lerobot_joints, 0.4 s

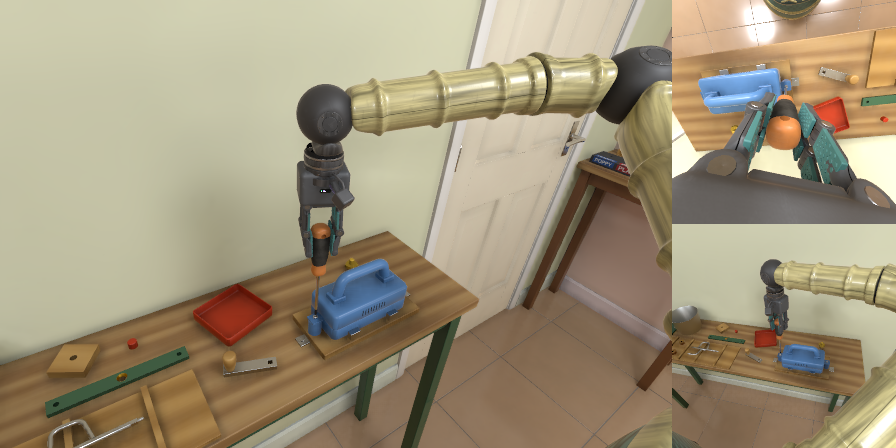R joints 124 44 65 114 -69 -82 -91, 659 -157 1105, 1 -2 -100, 44 90 -2, 32. Torso joints 644. Base. Camera 191 196 1514, 65 -54 -53, -60 -80 7
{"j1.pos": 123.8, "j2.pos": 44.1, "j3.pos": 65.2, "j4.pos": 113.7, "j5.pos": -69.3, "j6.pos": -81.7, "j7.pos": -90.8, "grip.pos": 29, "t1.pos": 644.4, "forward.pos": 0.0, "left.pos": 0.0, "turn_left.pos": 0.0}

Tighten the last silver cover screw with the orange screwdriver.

{"j1.pos": 123.5, "j2.pos": 44.1, "j3.pos": 64.8, "j4.pos": 113.9, "j5.pos": -69.6, "j6.pos": -81.2, "j7.pos": -90.5, "grip.pos": 21, "t1.pos": 644.5, "forward.pos": 0.0, "left.pos": 0.0, "turn_left.pos": 0.0}
